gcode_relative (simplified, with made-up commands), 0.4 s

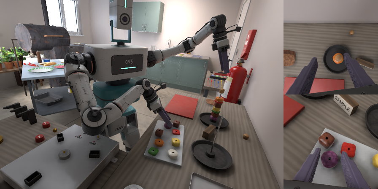R 366 127 50, 41 46 -79, 75 -66 0, 50. L 472 437 334, 32 20 -93, 54 -84 0, 65. Base. Camera 762 -461 490, -68 63 -39, 66 75 6

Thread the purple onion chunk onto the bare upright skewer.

T1 G91 G1 X0.2 Y0.2 Z-15.2
